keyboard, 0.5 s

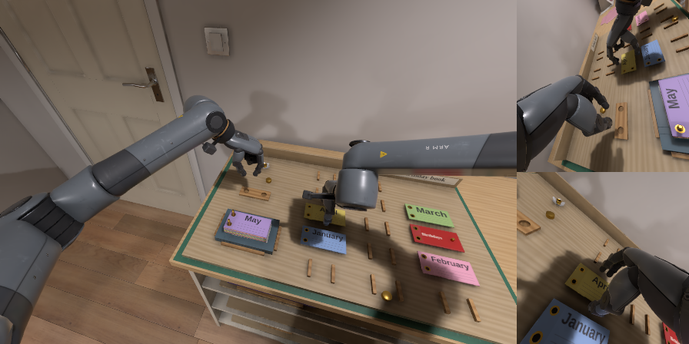R 199 509 386, 0 100 -1, 25 1 97, 64, tips 17 6 123, 27 87 125, 6 87 124, -13 40 67. L -26 436 471, 0 100 0, -97 0 -25, 7, tips 17 -29 123, 25 -63 125, 6 -44 75, -13 -40 67. Base. Camera 558, 0 68 73, 100 0 0

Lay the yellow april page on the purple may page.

R> f18 w2
